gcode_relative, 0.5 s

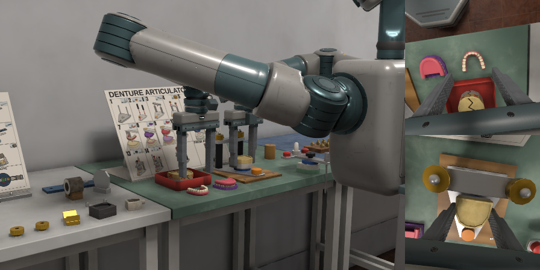R 547 9 863, 0 0 -100, 1 -100 0, 66. L 472 253 881, 0 0 -100, -1 100 0, 82. Base. Camera -615 1078 1220, 78 -61 -17, -61 -79 1

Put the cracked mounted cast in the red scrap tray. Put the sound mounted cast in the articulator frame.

T1 G91 G1 X0.0 Y0.0 Z0.0 A0.0 B0.0 C0.0 S55.7
T2 G91 G1 X-8.0 Y0.7 Z-11.7
